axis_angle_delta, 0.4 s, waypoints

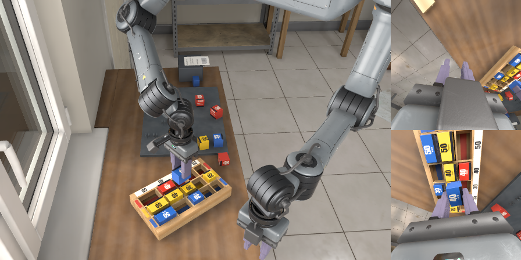R 338 -118 129, 3 2 -100, -15 -99 -3, 34. L 460 213 204, 0 0 -100, 0 -100 0, 30. Base. Camera 895 374 946, -59 -46 -66, -63 78 1

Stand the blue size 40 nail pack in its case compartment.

right position: 5.0 4.6 -2.0; rotation: -0.20 0.27 -0.94 5.8; gripper: 3.1
left position: 0.0 0.0 0.0
base: 0.0 0.0 0.0
